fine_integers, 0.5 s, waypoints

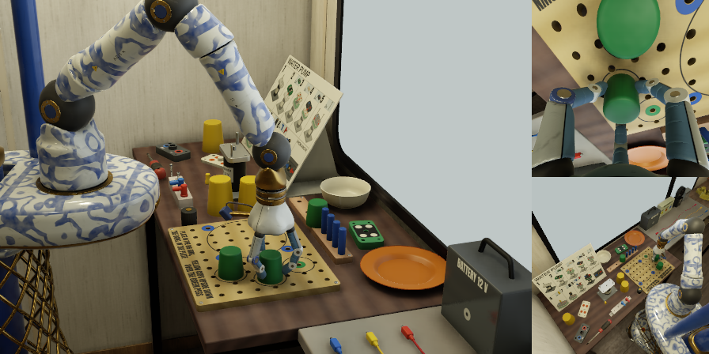R 481 -125 42, 0 0 -100, 58 82 0, 42, tips 0 -28 145, 27 15 145, -24 15 145. Base. Camera 520 -1471 799, -3 92 -38, 100 4 0
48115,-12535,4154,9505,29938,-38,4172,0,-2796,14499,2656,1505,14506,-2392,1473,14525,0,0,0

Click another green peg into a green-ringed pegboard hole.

48117,-12515,4234,9501,29963,-16,4518,0,-3007,14562,2824,1543,14597,-2590,1610,14603,13,-11,-1
